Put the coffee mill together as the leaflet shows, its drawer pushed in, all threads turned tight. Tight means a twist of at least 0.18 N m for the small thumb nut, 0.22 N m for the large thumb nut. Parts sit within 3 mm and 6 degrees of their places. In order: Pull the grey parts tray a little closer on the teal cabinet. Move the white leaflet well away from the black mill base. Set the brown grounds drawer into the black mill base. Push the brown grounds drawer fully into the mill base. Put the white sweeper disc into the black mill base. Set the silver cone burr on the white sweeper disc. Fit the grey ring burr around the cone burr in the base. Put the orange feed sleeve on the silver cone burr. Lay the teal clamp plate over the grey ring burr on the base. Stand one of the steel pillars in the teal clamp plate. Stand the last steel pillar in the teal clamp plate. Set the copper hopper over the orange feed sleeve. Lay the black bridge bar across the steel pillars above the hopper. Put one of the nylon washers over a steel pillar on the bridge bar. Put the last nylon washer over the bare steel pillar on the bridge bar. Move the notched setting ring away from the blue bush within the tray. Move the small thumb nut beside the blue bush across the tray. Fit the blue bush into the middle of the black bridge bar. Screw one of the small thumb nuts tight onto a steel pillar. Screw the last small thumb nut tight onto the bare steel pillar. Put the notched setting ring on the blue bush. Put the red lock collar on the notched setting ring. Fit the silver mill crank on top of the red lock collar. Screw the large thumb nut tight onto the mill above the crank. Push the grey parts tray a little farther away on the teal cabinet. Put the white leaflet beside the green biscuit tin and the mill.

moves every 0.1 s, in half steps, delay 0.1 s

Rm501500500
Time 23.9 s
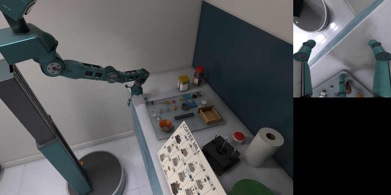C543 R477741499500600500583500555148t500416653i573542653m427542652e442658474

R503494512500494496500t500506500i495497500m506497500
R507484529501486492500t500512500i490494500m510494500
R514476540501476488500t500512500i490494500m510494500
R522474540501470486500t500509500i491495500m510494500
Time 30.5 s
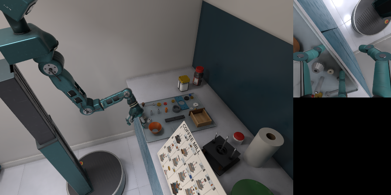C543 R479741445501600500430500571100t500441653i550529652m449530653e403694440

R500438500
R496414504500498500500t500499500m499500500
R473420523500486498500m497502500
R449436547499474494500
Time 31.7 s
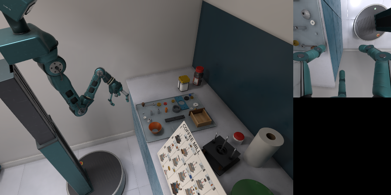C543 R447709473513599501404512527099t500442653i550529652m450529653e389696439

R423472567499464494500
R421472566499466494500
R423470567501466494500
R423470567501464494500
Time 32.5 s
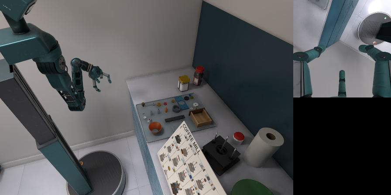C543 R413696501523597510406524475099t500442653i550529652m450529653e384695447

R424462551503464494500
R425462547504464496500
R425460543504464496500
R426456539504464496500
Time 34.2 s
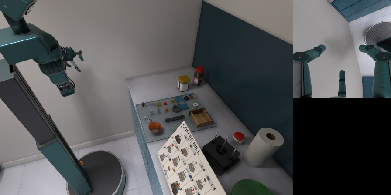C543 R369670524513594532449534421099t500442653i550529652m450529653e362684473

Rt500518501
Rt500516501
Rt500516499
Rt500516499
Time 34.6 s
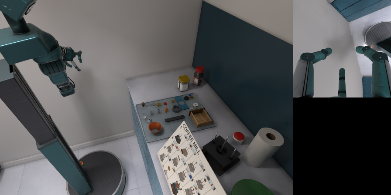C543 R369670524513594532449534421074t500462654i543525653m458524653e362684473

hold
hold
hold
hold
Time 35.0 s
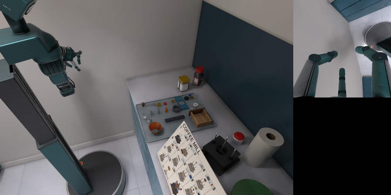C543 R369670524513594532449534421063t500478653i542524653m458524653e362684473

B500500499
B500500494
B500500488
B500500481
B500500475
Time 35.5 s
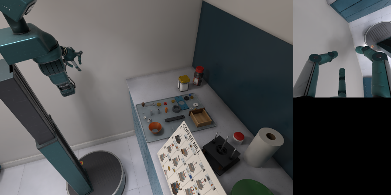C543 R371670524514594532447534422063t500478653i542524653m458524653e363684473

R502500500 B500500469
B500500463
B500500458
B500500453
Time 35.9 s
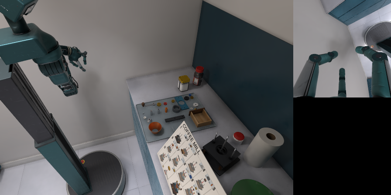C543 R381670523517594530439534428063t500478653i542524653m458524653e368684473

B500500447
R502500498 B500500442
B500500438
B500500435
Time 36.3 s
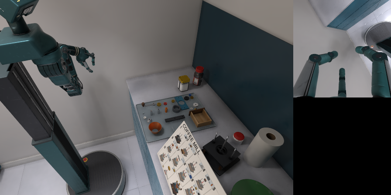C543 R398670519522594527428534439063t500478653i542524653m458524653e376684472

B500500431
B500500426
B500500423
B500500421
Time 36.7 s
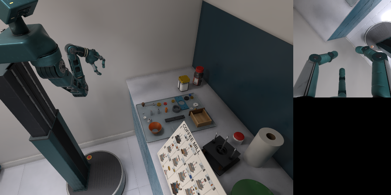C543 R418670510527594521417534456063t500478653i542524653m458524653e386684469

B500500419
B500500417
B500500416
B500500416
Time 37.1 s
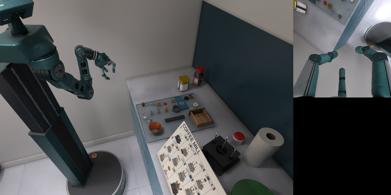C543 R438670495531594514409534478063t500478653i542524653m458524653e397684463

B500500415
B500500415
B500500416
B500500417
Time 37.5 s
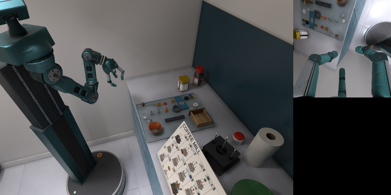C543 R454670474534594506406534502063t500478653i542524653m458524653e406684454

B500500419
B500500421
B500500423
B500500426
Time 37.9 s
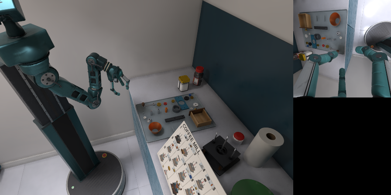C543 R464670451534594497409534525063t500478653i542524653m458524653e412684443

B500500430
B500500434
B500500438
B500500442
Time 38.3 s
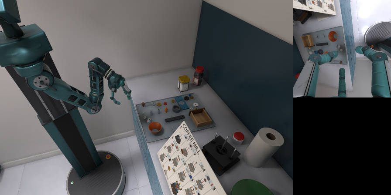C543 R468670431533594490416534543063t500478653i542524653m458524653e415684433

B500500448
B500500453
B500500458
B500500464
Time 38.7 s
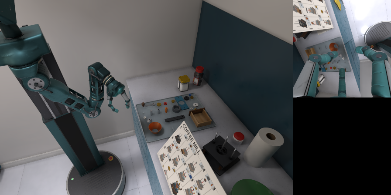C543 R468670415531594485424534555063t500478653i542524653m458524653e416684425

B500500470
R500500502 B500500476
B500500481
B500500488
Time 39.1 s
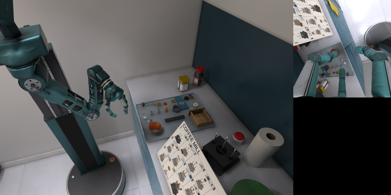C543 R466670406530594483429534562063t500478653i542524653m458524653e416684420

B500500494
B504500499
B514500500
R502500498 B527500501
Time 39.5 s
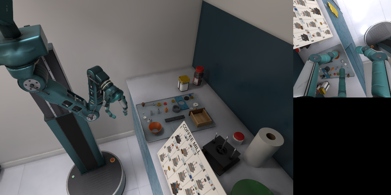C543 R466670404530594482430534563063t500478653i542524653m458524653e416684418

R506502492500498500500 B539500501
B549500500
B557500500
B562500500
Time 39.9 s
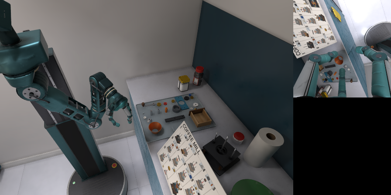C543 R474670387530594482430535562063t500478653i542524653m458524653e423684404

B563500500
B561500500
R498498502 B558500500
B551500500
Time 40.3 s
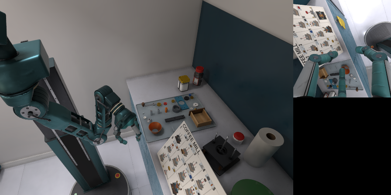C543 R486670362530594482430534562063t500478653i542524653m458524653e434684380

B543500500
B531500500
B519500500
hold
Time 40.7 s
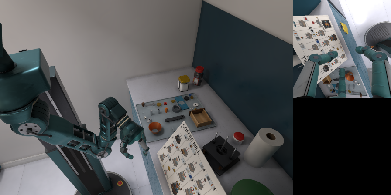C543 R493670346530594482430534562063t500478653i542524653m458524653e442684362

hold
hold
hold
hold
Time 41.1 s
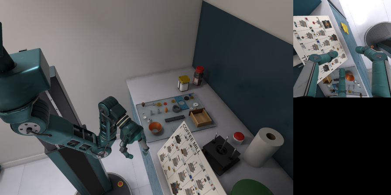C543 R493670347530594482430535562063t500478653i542524653m458524653e443684361

hold
hold
hold
hold
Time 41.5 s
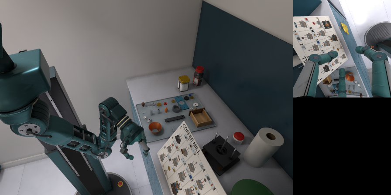C543 R493670346530594482430534562063t500478653i542524653m458524653e443684361

hold
E503500
E515499
E537498
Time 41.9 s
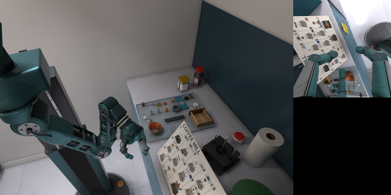C543 R493670346530594482430534562063t500478653i542524653m458524653e443684361

E565496
E593494
E618492
E639491
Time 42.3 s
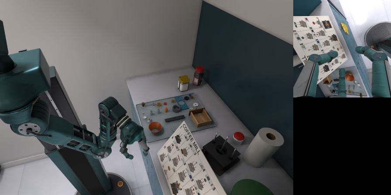C543 R493670346530594482430534562063t500478653i542524653m458524653e443684361

E655490
E665490
E669489
E667490
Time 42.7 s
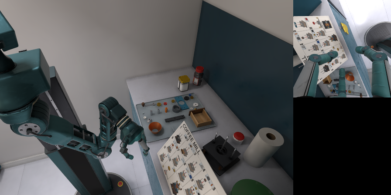C543 R493670346530594482430534562063t500478653i542524653m458524653e443684361

E659490
E644491
E624492
E599494
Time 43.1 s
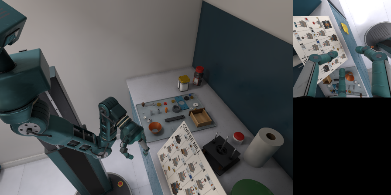C543 R493670346530594482430534562063t500478653i542524653m458524653e443684361

E571495
E541497
hold
hold
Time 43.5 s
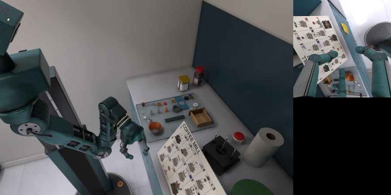C543 R493670346530594482430534562063t500478653i542524653m458524653e443684361

hold
hold
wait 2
R507498498506508494500
R514498497513514488500
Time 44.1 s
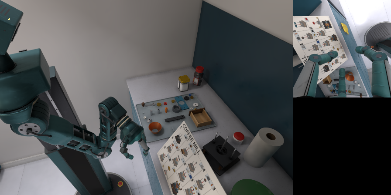C543 R493670346530594482430534563063t500478653i542524653m458524653e443684361

R519498494517520483500
R521498495518522479500
R524496494520524480500
R524496494520524480500
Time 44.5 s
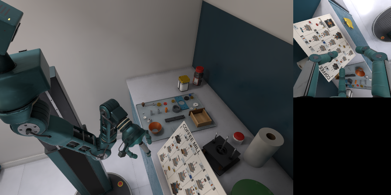C543 R498669346541591489446534577063t500478653i542524653m458524653e443685359

R523496495521522478500
R523496495521522478500
R523496495520524480500
R523498495518524479500
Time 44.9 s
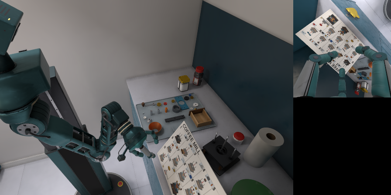C543 R503668345553584495466528590063t500478653i542524653m458524653e442685357

R525498496518524479500
R525496494520522480500
R525496494520522480500
R523498495520524480500
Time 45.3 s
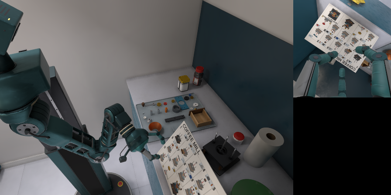C543 R509667344565576496486517597063t500478653i542524653m458524653e441686356

R523496495521524478500
R525496496520522480500
R525498496518524479500
R524498498518524479500
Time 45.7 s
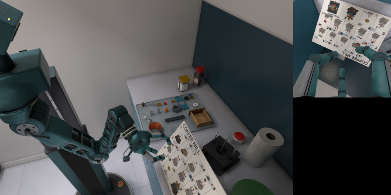C543 R515666342576565494505503600063t500478653i542524653m458524653e440686356

R524496498520522480500
R525496496520522480500
R525498496521524478500
R524498498521524478500
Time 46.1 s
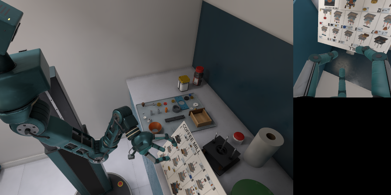C543 R521665342584554489522486597063t500478653i542524653m458524653e440686356

R524496498520524480500
R525496496520522480500
R525496496518522479500
R524496498518524479500
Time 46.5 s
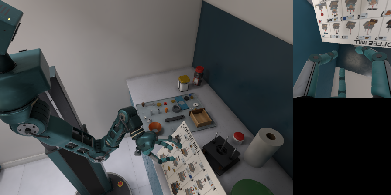C543 R526665341589542481535467588063t500478653i542524653m458524653e441686357

R524496498520524480500
R524498498520524480500
R524496498520524480500
R524496498520522480500
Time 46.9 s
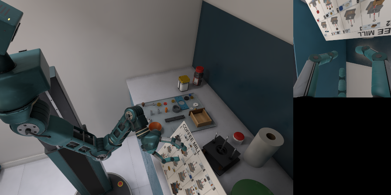C543 R532664340590531469543449574063t500478653i542524653m458524653e443684358

R524496498520522480500
R522496497520524480500
R522496497520524480500
R523496500520524480500
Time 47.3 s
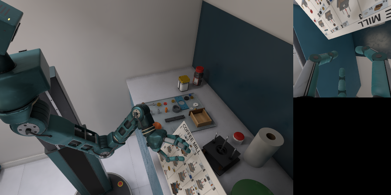C543 R537662339587523457546432557063t500478653i542524653m458524653e447682360

R523496500520524480500
R522494499520524480500
R522494499519524481500
R522494499519524481500
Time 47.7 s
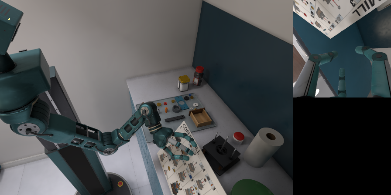C543 R542661339581517444543418537063t500478653i542524653m458524653e452678362

R519496500519524481500
R517496500519522483500
R511496500512514490500
hold
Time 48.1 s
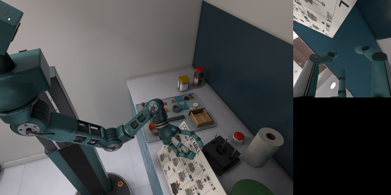C543 R546660338573515433536409518063t500478653i542524653m458524653e457673364

hold
hold
hold
R508498501509510493500
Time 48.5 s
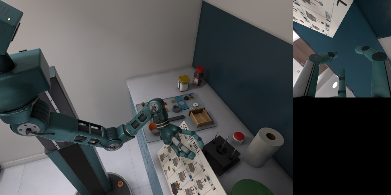C543 R546660338572515433536408518063t500478653i542524653m458524653e458672364

R516494502516522485500
R519492500521526482500
R518494502521526484500
R515494501521526484500
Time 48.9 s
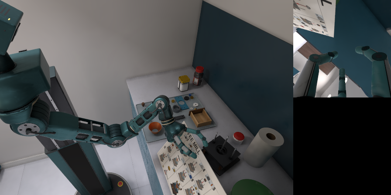C543 R549659338563517424527404501063t500478653i542524653m458524653e462668365

R513492500522526485500
R513492500524526487500
R512492502524526487500
R509494503524524487500
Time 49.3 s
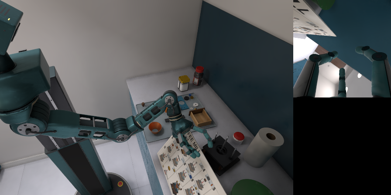C543 R551658338548524416515403481063t500478653i542524653m458524653e469659367

R510494501524524487500
R510494501523526489500
R508496501523526489500
R508498503523526489500
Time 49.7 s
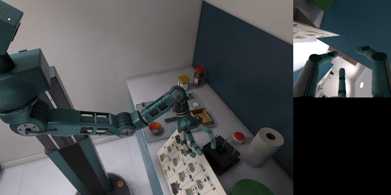C543 R553657339534535413500407463063t500478653i542524653m458524653e475650367

R508498503525526490500
R508500503526526488500
R508502503523526489500
R508502503523526489500
